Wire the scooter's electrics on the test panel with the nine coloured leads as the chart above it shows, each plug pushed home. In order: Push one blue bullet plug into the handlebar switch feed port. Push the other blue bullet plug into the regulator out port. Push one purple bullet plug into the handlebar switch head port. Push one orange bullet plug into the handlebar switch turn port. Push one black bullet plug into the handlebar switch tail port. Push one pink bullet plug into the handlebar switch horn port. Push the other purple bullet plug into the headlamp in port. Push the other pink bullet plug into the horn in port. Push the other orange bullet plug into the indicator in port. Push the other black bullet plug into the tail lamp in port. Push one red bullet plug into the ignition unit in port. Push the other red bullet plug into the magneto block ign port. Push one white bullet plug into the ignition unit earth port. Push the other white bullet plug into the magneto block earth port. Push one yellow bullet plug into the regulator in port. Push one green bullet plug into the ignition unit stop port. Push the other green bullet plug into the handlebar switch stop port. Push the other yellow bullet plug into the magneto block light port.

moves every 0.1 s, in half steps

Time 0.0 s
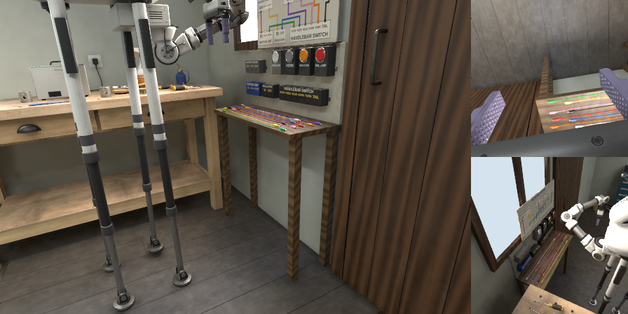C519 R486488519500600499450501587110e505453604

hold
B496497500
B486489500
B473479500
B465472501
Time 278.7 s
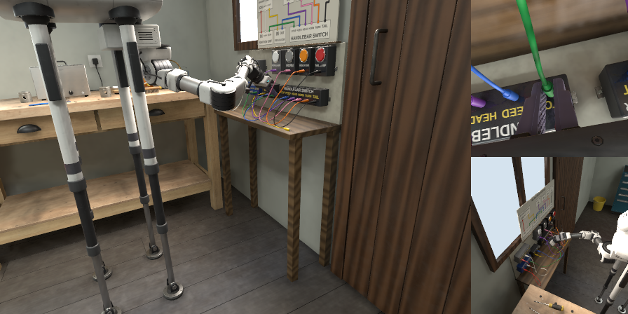C519 R550551623564569534452500588010e488535519

R500524503
R501508502500502500500
R500500500
hold
R502500499
R513498500500500503500
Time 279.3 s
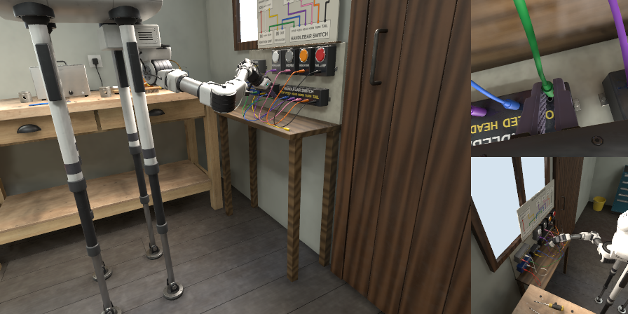C519 R550553623564569533454500589010e488537520

R523496500498500504500
R525496503
R521498504
R518500507
R513500507
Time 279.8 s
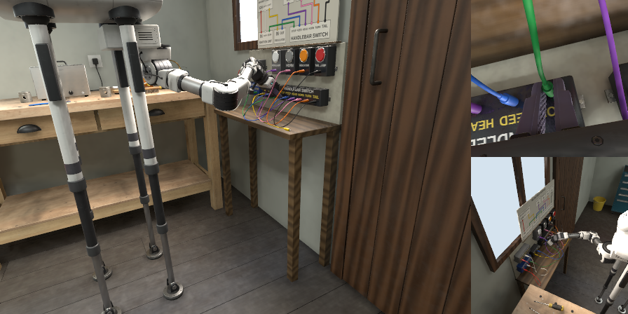C519 R555553624563570533454500589010e490535522

R513500507
R516500508
R519500508
R520500510
R516500508
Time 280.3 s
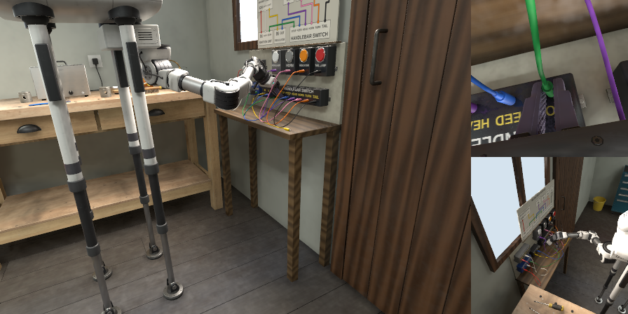C519 R557553625562571532454500589010e491535524

R512500506
R508500504e500496497
R504500502
hold
hold
R500500500500500500500
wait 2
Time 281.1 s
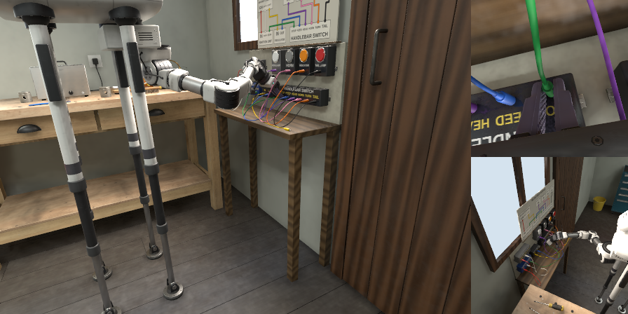C519 R557553625563571532454500589010e491534523

hold
R500500500500500500513
hold
hold
hold
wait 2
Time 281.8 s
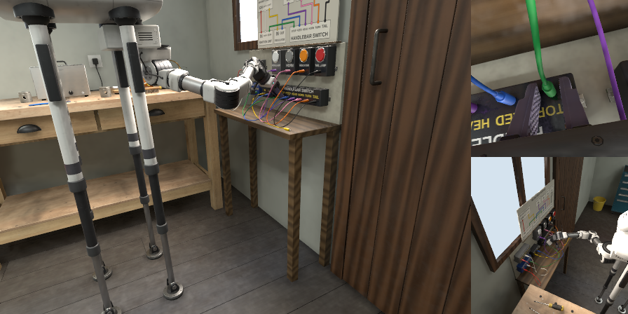C519 R557553625563571532454500589023e491534523

R496482498
R492458496500500500504
R491432494500502500500
R492414493500504500476e513448500
R490398487500508500500e514434502
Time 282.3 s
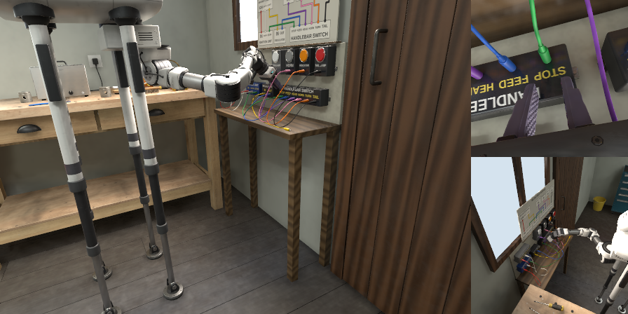C519 R555538624563571531456500590027e493528523

R485392477500514503500e512430503
R478404454500522503500e502440493
R473426432498530504500e493452480
R472456408500536503500e477470460
R472480393500538503500e466482448
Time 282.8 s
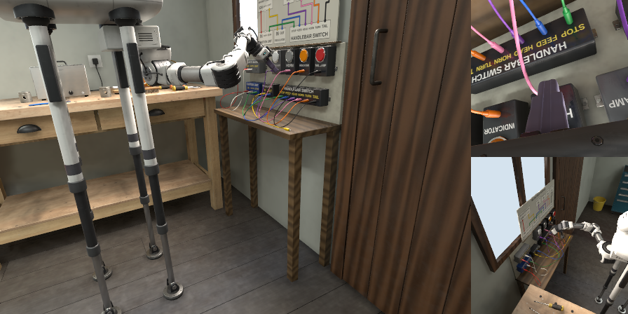C519 R549519608568572515478500598000e492514519

R474502384500540503500
R476516380500540503500e451506439
R482528378500540503500e438488429
R485532375500540503500e432484431
R488534378498538501500e434496440
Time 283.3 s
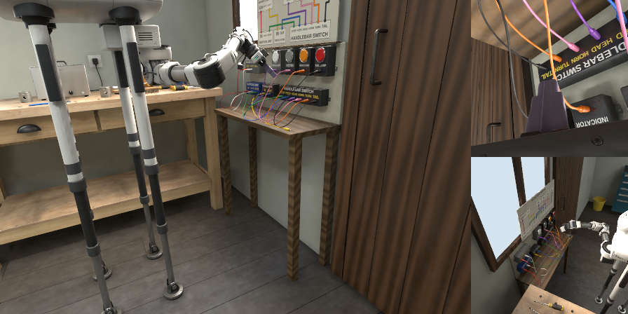C519 R544524577568573492512500599000e478512503

R492538380498538501500
R497544384500538500500e434488450
R501550386501540502500
R507558394500540503500
R512574408500540503500e472530483
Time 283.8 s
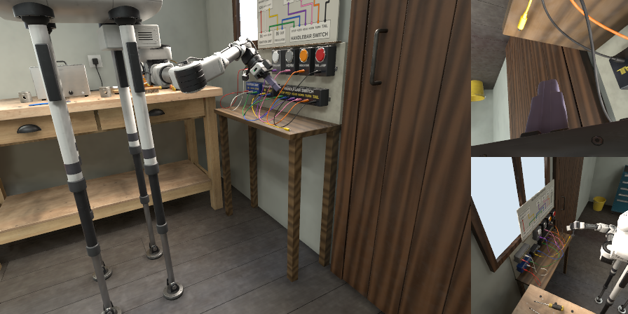C519 R545537549560574470545500589000e463514492

R518590428501540502500e489534496
R520600450500538500500e510538510
R520604477500534503500e525550519
R518596494500528503528e531544524
R511574504500518500500
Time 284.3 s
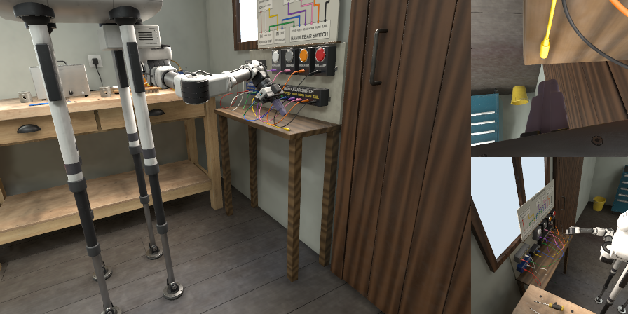C519 R549561540548574454569500572000e466524494

R506552505500512500500
R504524505
hold
hold
R501500502
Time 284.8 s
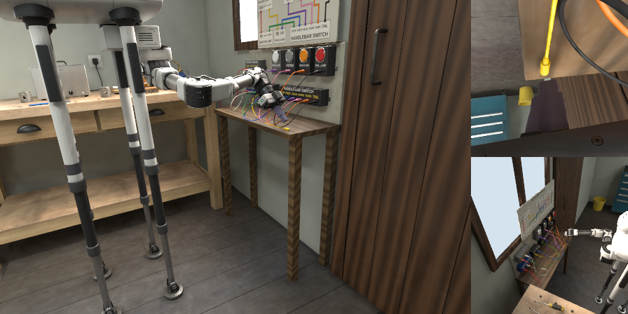C519 R550566540547574452572500570000e468528496

hold
hold
hold
hold
R504512492500494500500
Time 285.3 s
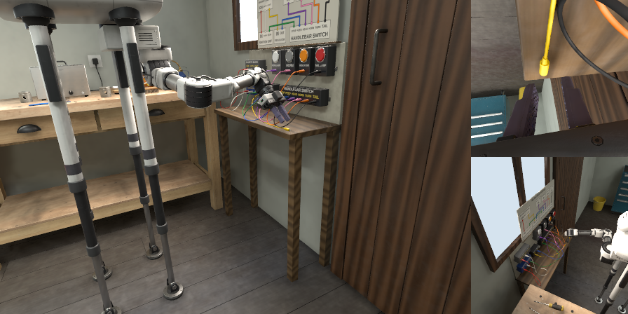C519 R550566541547574452571500570028e468528496

R509524486500488500500
R508528484500488500500
R506526491
R502524496500496500500e492502496
R502522499e496500498
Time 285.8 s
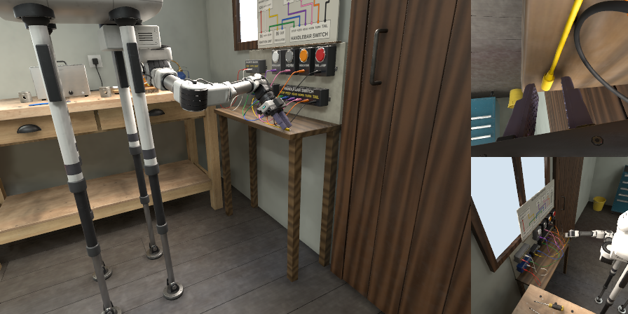C519 R552572538550575456566500575028e464530494

Re497502500
R500506500
hold
hold
R500500500500500500472
hold
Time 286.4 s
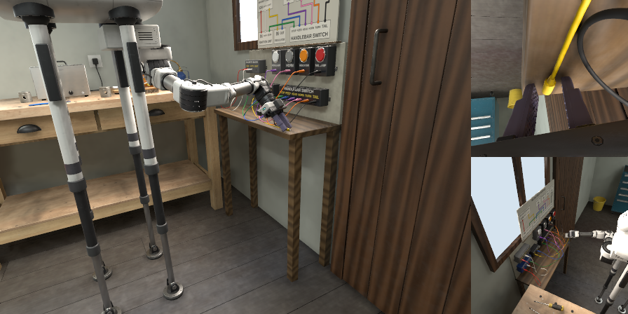C519 R552574538550575456566500575028e464531494

hold
hold
hold
hold
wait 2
R500480500
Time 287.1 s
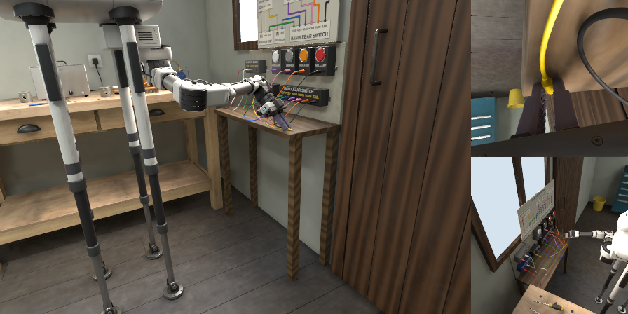C519 R552573538550575456566500575010e464530494

R500458500
R499436498501500502500e504470495
R496424498502500503500e502464493
R491410494505500506500e504456495
R485406494506502508500e497452490
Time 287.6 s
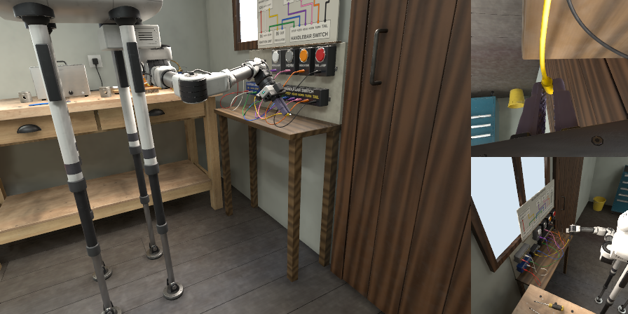C519 R550555537548577458566500575010e464523493

R476418495506502505500e489434486
R466436501506500505500
R443448508506500508500
R425452517508500511500
R408466525510502513500e451382479
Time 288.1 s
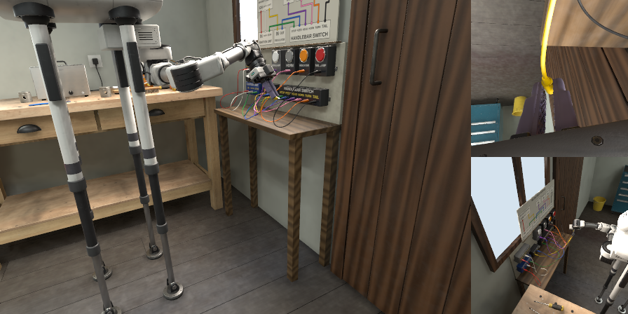C519 R537540539543583463566500575010e461513490

R401482528513504513500e438350484
R397488533514506515500e442370496
R402490547515508516500e467442500
R408480558514510515500e493462508
R411474568514512515500e514478512
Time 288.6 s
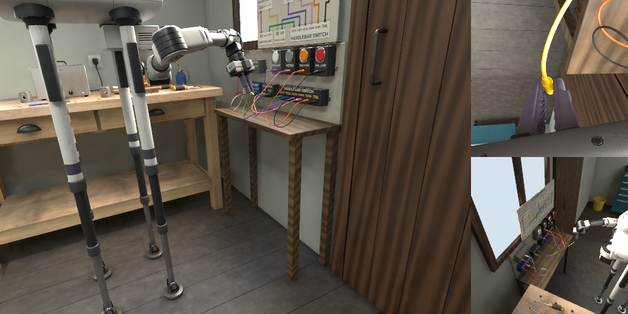C519 R512535550530590470571500571010e450488488

R419470575513514513500e529472521
R423468581513516513500e540468530
R427466586511516512500e543458537
R431464588510514510500
R432468589510510510500
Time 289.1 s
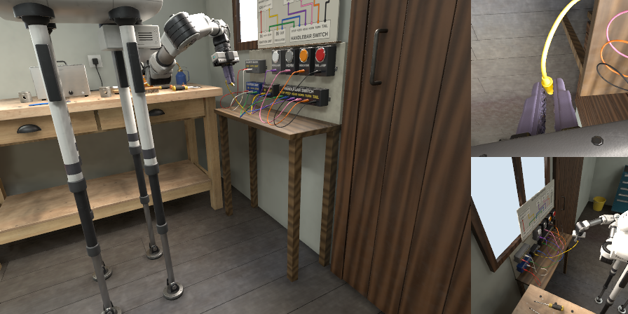C519 R493527571519595475579500561010e459479496

R435470592509502508500
R437476596506492505500e563470563
R441480598505484504500e570476572
R447486598501474502500e577482582
R450490599500466500500e580488595
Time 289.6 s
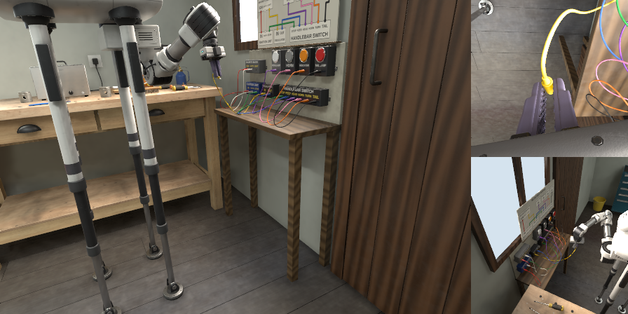C519 R478521595519596480570501571010e475470513

R453494596499462498500e570486602
R455494592499460498500
R463494591499460496500
R473494591498460494500e542488608
R491496590497462492500e548510609
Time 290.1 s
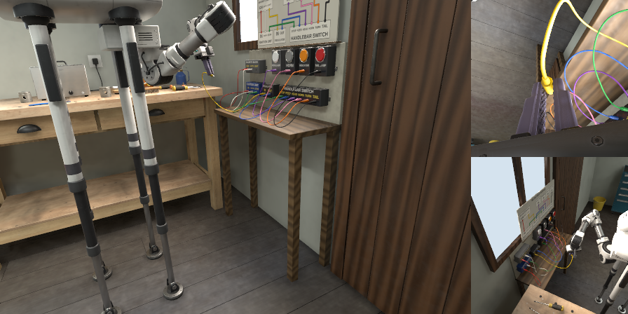C519 R469520618528595486542501591010e489465540

R508498590498462491500e537512598
R531500587497464487500e522504579
R550500585498464484500e513502563
R569502583498464481500e510506550
R581504584500464480500e509510538
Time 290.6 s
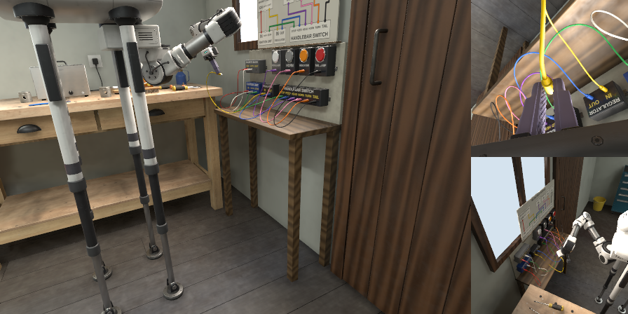C519 R480520640543590495511501599010e495467561

R586504583500466480500e508512534
R587504582501466479500e517532532
R587504582503466478500e524548532
R587504582503466478500e521542524
R586502583504464479500e513528517
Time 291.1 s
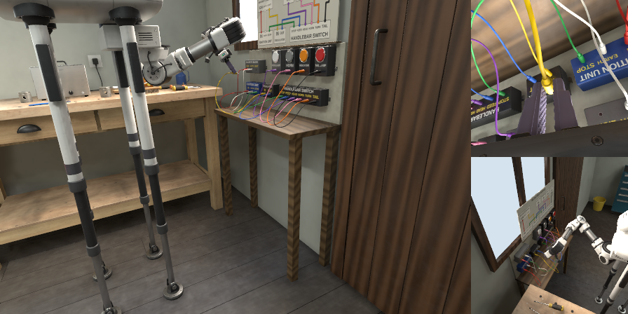C519 R502521661557582510481501598010e499475570

R585498581505464481500e515538513
R581496577506466485500e521556511
R572498568506470488500e516546508
R557494552506476491500
R538492534504482495500
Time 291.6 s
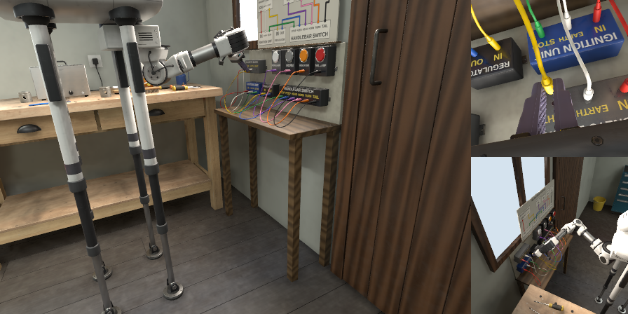C519 R518520679560575528457501590010e503484574

R521494517503490498500
R509498506
hold
hold
R512496496498500501500
R525494493498498504500
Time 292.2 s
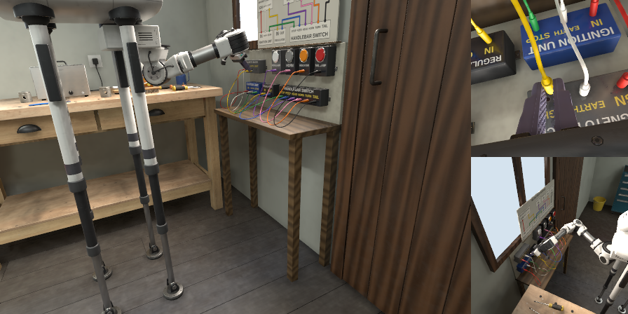C519 R521520680559575530454500589010e503485573

R528494497
R524498502
R518500507
R515500506
R513500507
